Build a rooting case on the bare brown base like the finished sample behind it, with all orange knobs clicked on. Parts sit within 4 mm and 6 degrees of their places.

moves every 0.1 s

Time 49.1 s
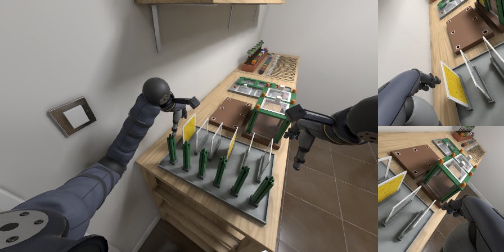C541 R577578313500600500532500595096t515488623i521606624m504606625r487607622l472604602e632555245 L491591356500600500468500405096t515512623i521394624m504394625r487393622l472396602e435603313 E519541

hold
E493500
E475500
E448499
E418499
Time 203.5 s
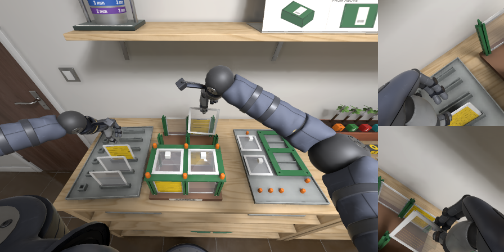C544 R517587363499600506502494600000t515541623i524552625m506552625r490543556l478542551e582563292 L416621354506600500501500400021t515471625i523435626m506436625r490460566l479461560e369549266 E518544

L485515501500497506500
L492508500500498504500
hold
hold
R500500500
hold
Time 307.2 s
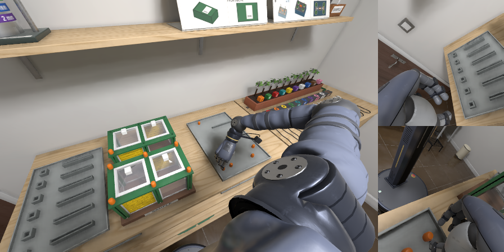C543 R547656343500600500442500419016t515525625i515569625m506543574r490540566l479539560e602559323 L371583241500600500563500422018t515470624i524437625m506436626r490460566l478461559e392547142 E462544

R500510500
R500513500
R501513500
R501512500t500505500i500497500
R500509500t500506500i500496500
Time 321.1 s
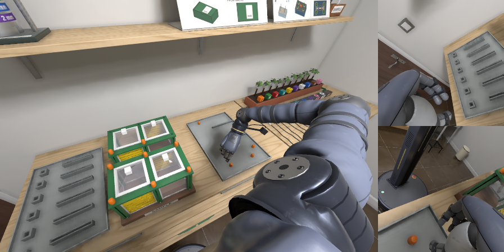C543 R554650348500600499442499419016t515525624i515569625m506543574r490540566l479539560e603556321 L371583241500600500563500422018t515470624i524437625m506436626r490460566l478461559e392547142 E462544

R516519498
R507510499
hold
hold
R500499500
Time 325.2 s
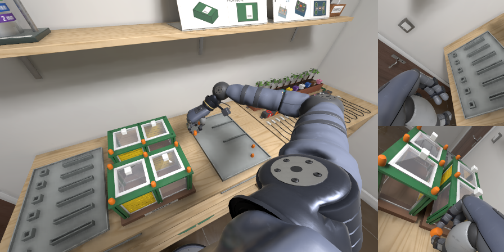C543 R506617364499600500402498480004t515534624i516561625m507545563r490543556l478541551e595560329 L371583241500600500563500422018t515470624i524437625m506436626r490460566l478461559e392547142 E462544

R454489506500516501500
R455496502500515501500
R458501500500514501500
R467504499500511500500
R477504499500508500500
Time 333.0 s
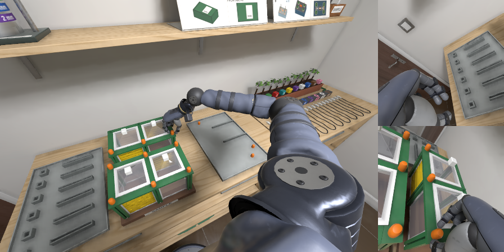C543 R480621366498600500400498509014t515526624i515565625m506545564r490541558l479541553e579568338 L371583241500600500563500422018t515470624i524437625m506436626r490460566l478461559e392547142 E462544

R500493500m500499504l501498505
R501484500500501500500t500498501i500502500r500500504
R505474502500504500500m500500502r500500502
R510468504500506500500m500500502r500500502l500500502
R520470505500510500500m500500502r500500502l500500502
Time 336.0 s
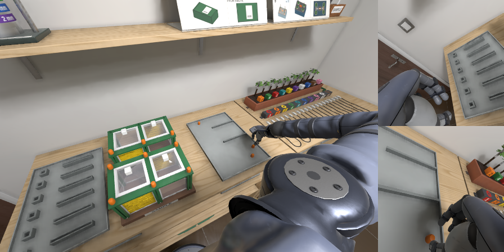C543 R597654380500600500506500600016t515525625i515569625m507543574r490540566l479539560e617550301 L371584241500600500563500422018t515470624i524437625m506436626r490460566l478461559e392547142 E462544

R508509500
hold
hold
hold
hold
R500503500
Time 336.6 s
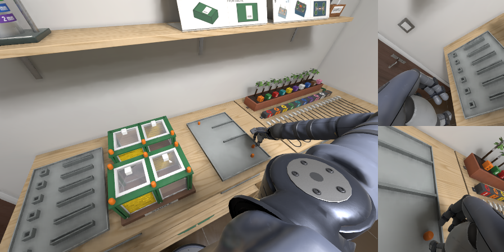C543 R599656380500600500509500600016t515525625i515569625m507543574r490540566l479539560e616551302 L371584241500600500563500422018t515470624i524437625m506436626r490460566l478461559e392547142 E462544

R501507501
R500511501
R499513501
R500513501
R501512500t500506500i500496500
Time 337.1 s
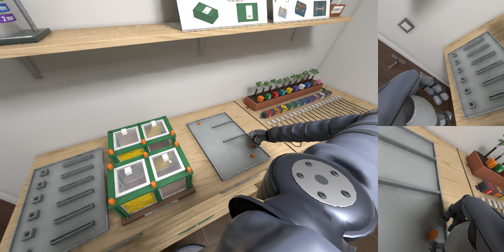C543 R599662380500600500509500600016t515525625i515569625m507543574r490540566l479539560e615554305 L371584241500600500563500422018t515470624i524437625m506436626r490460566l478461559e392547142 E462544

R500510500i500495500e496502507
R500506500t500506500i500495500e496500507
R499503500t500505500i500495500
Rt500503499i500497499
Rt500508498i501493498m500500499r500500498l500500498
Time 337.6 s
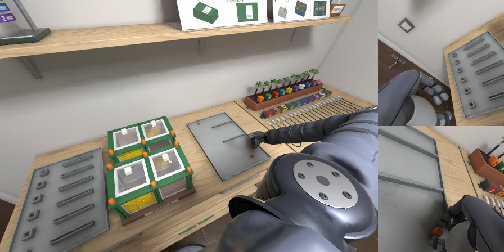C543 R599665380500600500509500600006t515532625i515563625m507543574r490540566l479539560e613555308 L371584241500600500563500422018t515470624i524437625m506436626r490460566l478461559e392547142 E462544

Rt500503499i500498499m500501500r500499500l500499500
Rt501506499i501494499m500500499r500500499l500500499
Rt501510497i502490497m500500497r500500497l500500497
Rt501511497i502489497l501501497
Rm500500497r500500497
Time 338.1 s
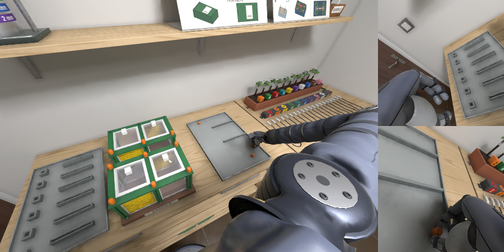C543 R599665380500600500509500600003t515534624i516561625m507543571r490540563l479539557e613555308 L371584241500600500563500422018t515470624i524437625m506436626r490460566l478461559e392547142 E462544

Rm500500497r500500497l501501498
R500495500m500500497l500500498
R499489500m500500497r500500497l500500498
R494482500m500500497r500501497l500500498
R486476502500499500500
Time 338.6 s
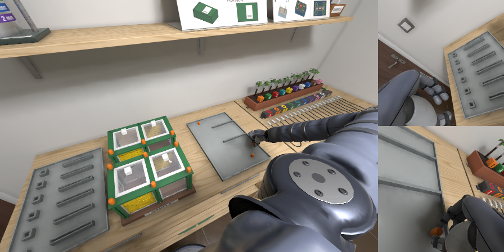C543 R598661380500600500509500600003t515534624i516561625m507544567r490540560l479540554e614552306 L371584241500600500563500422018t515470624i524437625m506436626r490460566l478461559e392547142 E462544

R477471503m500500497r500501498l500501498
R469469504500498500500
R463471506501497500500m500501498r499501498
R458474507501497500500
R453479507500497500500m500501499r499501499l500501499
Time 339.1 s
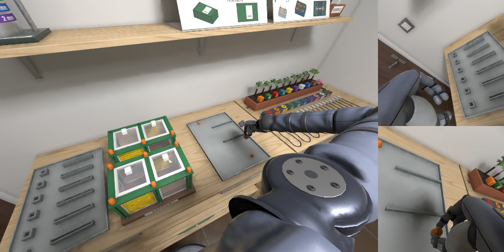C543 R583646383500600501506499600004t515534624i516561625m507544564r490542557l478541552e615549304 L371584241500600500563500422018t515470624i524437625m506436626r490460566l478461559e392547142 E462544

R451483507500497500500
R450485508500497500500
R450486508500497500500
R450486507500497500500
R450486507
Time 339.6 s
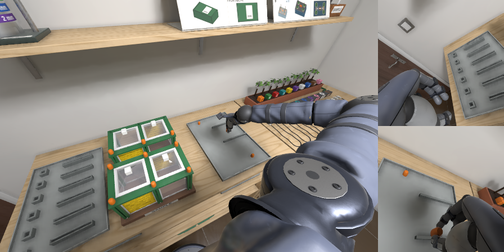C543 R553636387500600501500499600004t515534624i516561625m507545563r490542556l478542551e609552315 L371584241500600500563500422018t515470624i524437625m506436626r490460566l478461559e392547142 E462544

R450486507500498500500
R449486507501497501500
R449487507501497501500
R450487507500497500500
R450486508500497500500
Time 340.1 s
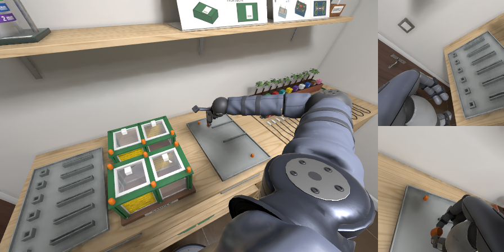C543 R526629391500600501495499600004t515534624i516561625m507545563r490542556l478542551e596556329 L371584241500600500563500422018t515470624i524437625m506436626r490460566l478461559e392547142 E462544

R450486508501497500500e467501525
R450486507501497500500e464499524
R450485507500497500500
R450486507500497500500
R450486507501498500500
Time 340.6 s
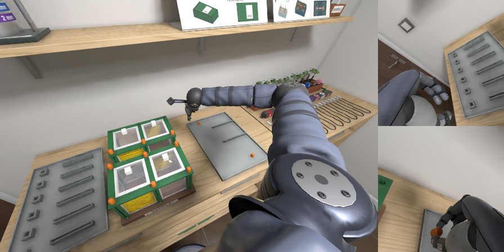C543 R498621395500600502489498599004t515534624i516561625m507545563r490542556l478542551e576556341 L371583241500600500563500422018t515470624i524437625m506436626r490460566l478461559e392547142 E462544

R450487507501498500500
R451488506501497500500
R453491504500497500500e459496510
R458494503500498501500
R467498502501498501500
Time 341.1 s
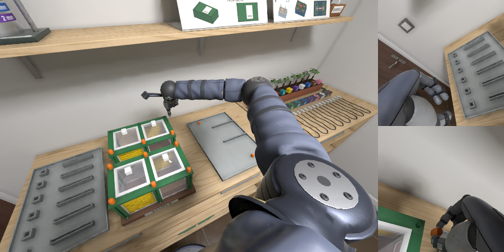C543 R474616397500600502485498599004t515534624i516561625m507545563r490542556l478542551e553556347 L371583241500600500563500422018t515470624i524437625m506436626r490460566l478461559e392547142 E462544

R477502500
R489501500
R497500500
hold
hold
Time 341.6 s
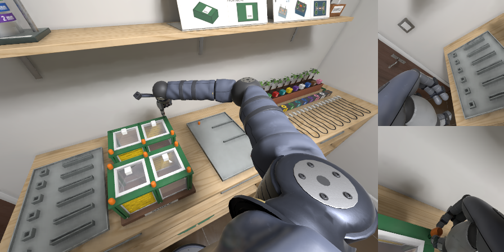C543 R466616398499600503484497599004t515534624i516561625m507545563r490542556l478542551e547557348 L371583241500600500563500422018t515470624i524437625m506436626r490460566l478461559e392547142 E462544

R501502499
R501504499
R501506500
R500507500
R500507499
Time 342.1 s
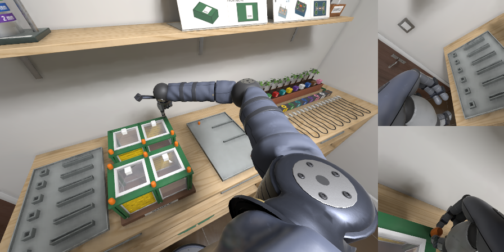C543 R466618398499600503484497599004t515534624i516561625m507545563r490542556l478542551e548558348 L371583241500600500563500422018t515470624i524437625m506436626r490460566l478461559e392547142 E462544

R500506500t501508498i501492498r500501500
Rt500503499i500497499
R500501500t500499500i500501500r500499500
Rt500498500i500502500r500499500
Rt500497500i500503500
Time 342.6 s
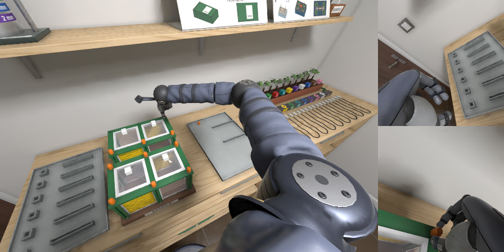C543 R466620398499600503484497599007t515532624i516563625m507545563r490542556l478542551e547558348 L371583241500600500563500422018t515470624i524437625m506436626r490460566l478461559e392547142 E462544

Rt500496500i500504500
Rt500495500i500503500m500500501r500500501l500500501
Rm500499505r500500503l500498504
Rm500498507r500499503l500499503
Rm499498507r500499507l501498505
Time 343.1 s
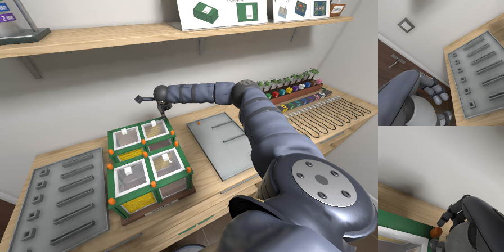C543 R466620398499600503484497599013t515527624i516567625m507543567r490541559l478540554e547558348 L371583241500600500563500422018t515470624i524437625m506436626r490460566l478461559e392547142 E462544

R501499500t500499500m499500506r500499505l500500503
R500495500i499501500r500500504
R500490500m500500502r500500502l500500502
R501489496m500501502r500500502
R502491491r500500502
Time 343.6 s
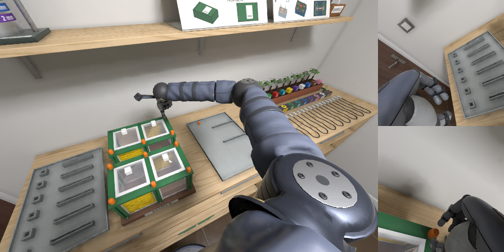C543 R466617397499600503484497599014t515526624i515568625m506543573r490540564l478540558e548557348 L371583241500600500563500422018t515470624i524437625m506436626r490460566l478461559e392547142 E462544

R503495488l501500501
R503499489
R502504493
R502508498l500499501e501498500
R501510500e500499500
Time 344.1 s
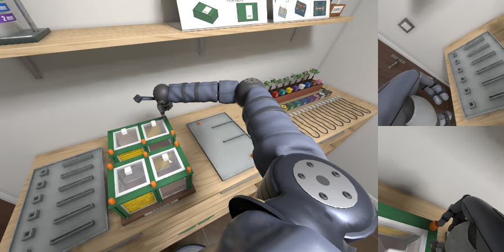C543 R467616393499600504484496599014t515526624i515568625m506544574r490540566l479540559e550556348 L371583241500600500563500422018t515470624i524437625m506436626r490460566l478461559e392547142 E462544

R502514499499500499500e499503500
R503517499i500500501e498507500
R503519500
hold
R503518500
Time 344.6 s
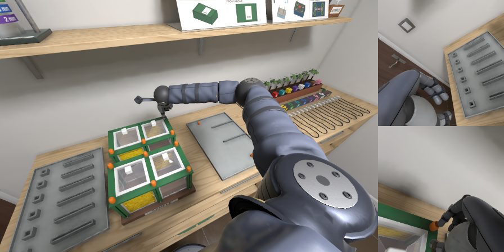C543 R467616394498600506484494598014t515526624i515567625m506544574r490540566l478539560e550557349 L371583242500600501563500422018t515470624i524437625m506436626r490460566l478461559e391547143 E462544

R502511500
R501504501
R500499501
R499497502
R498497506
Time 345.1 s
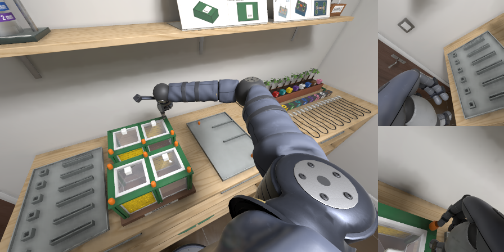C543 R467615393499600503484497599014t515526624i515568626m506544574r490540566l478539560e550556347 L371583241500600500563500422018t515470624i524437625m506436626r490460566l478461559e392547142 E462544

R497499511
R497504511
R497508509t500504500i500494499
R499512506t500505500i500493499
R500514502
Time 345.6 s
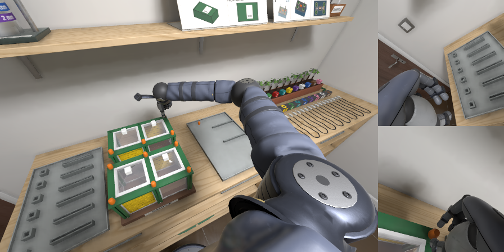C543 R466618398500600503484497599010t515529624i515563625m506544574r490540566l478539560e547558348 L371583241500600500563500422018t515470624i524437625m506436626r490460566l478461559e392547142 E462544

R500509500t500504500i500497500
Rt500503499i500497499m500500499
R500500499t500507498i501493498m500500497r500500497l501501498
Rt501510497i502489497
Rm500500497r500500497l501501497
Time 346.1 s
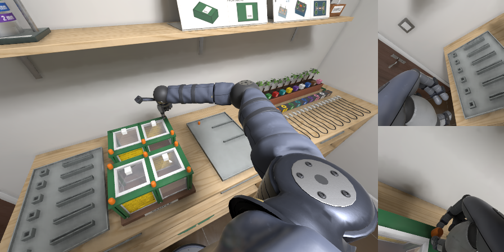C543 R466621398500600503484497599005t515533624i516560625m506544572r490540564l479540558e547559348 L371583241500600500563500422018t515470624i524437625m506436626r490460566l478461559e392547142 E462544

R501499500t501510497m500500497r500500497l501500498
R501496500m500500497l501500498
R500494500m500500497r500500497l500500498
R500495500m500500497r500500497l500500498
hold
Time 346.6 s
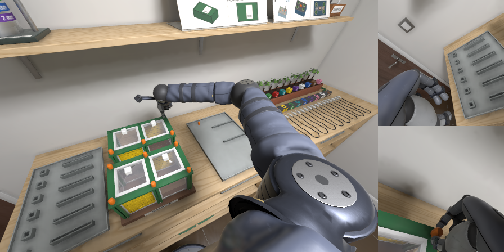C543 R466619398500600503484497599004t515533624i516560625m506544568r490540560l479540555e547558348 L371583241500600500563500422018t515470624i524437625m506436626r490460566l478461559e392547142 E462544

Rm500500497r500501497l500501498
hold
Rt501512497i501488496m500500497l500501498
R500501500t501515495i502485494r500501499l500501498
R500502500t502515495m500501498r500501499
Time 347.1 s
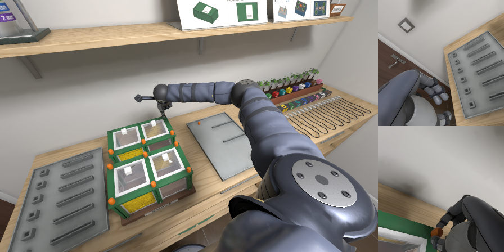C543 R466619398500600503484497599004t515533624i516559625m506544564r490542557l478541552e547558348 L371583241500600500563500422018t515470624i524437625m506436626r490460566l478461559e392547142 E462544

R500503500
R500503500r499501499
R500503500
R500502500t501512496i502488496
Rt500504499i500496499r501500500
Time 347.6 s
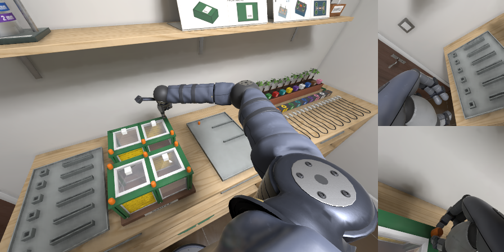C543 R466620398500600503484497599005t516533624i516559625m506545563r489542556l478542551e547559348 L371583241500600500563500422018t515470624i524437625m506436626r490460566l478461559e392547142 E462544

Rt500499500i500501500
R500500499t500498500i500502500
Rt500497500i500503500
Rt500496500i500504500
Rt500497500
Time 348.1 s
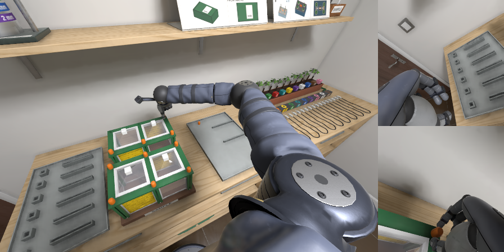C543 R466620398500600503484497599010t515529624i516563625m506545563r491542556l478542551e547559348 L371583241500600500563500422018t515470624i524437625m506436626r490460566l478461559e392547142 E462544

Rt500498500i500503500m500498503r500499504l500499503
Rt500499500m500499504r499499504
Rt500499500i500502500m500498507r500497505l501498506
R500499500m500500505r500499505
R500493500t500499500r500499505l500500503e501495500
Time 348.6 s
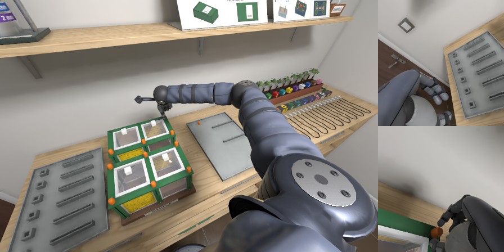C543 R466620398500600503484497599013t515527624i516567625m506543570r491540563l479539557e547559348 L371583241500600500563500422018t515470624i524437625m506436626r490460566l478461559e392547142 E462544

R500487499m500500502l500500502e500490501
R502487495m500500502l500500502e505493500
R503491491m500500502r500500501e506496500
R503495489m500500502
R503499489m500500502
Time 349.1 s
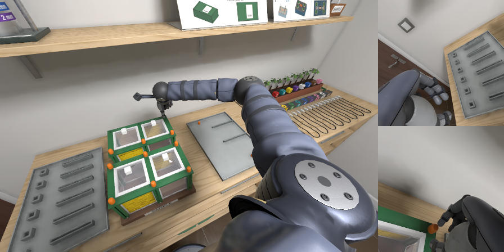C543 R467615394500600503484497599014t515527624i516567625m507543572r490540566l478540559e549555348 L371583241500600500563500422018t515470624i524437625m506436626r490460566l478461559e392547142 E462544

R502504493m500500502
R502508498
R502512500
R502517499i499501500
R503521499i499501501
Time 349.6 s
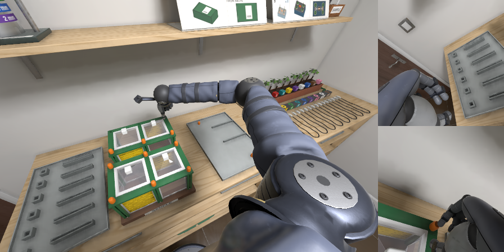C543 R467616394498600505484494599013t515527624i515566624m507543574r490540566l479540559e550557349 L371583242500600501563500422018t515470624i524437625m506436626r490460566l478461559e391547143 E462544

R504523499
R504523500i499502502
R504521500
R502512501i499503502
R501503501
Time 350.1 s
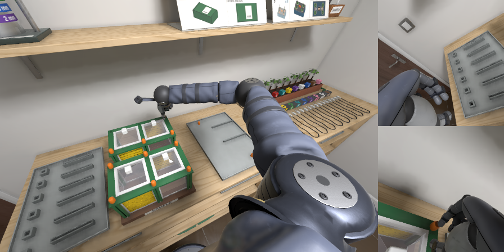C543 R467616394498600506484494598013t515527624i515567625m507543574r490540566l479540559e551557349 L371583241500600501563500422018t515470624i524437625m506436626r490460566l478461559e391547143 E462544

R500498502i500502501
R500496503
R499496507
R497499510i500499499
R497504511
